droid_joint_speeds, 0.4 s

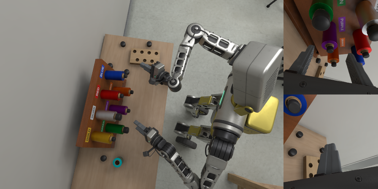R joints 90 12 -91 107 19 -110 35, 530 -32 292, 91 -28 -31, 14 -52 85, 0. L joints -19 45 12 139 34 -43 95, 437 265 194, 91 -26 -31, 24 -28 93, 64. Torso joints 409. Base. Camera 383 323 1228, 9 -21 -97, -92 -39 0

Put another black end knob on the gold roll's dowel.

[0.00, 0.00, 0.00, 0.00, 0.00, 0.00, 0.00, 1.00, 0.16, -0.54, 0.13, 0.00, 0.24, -0.35, -0.62, 0.42, -0.001, 0.000, 0.000, 0.000]
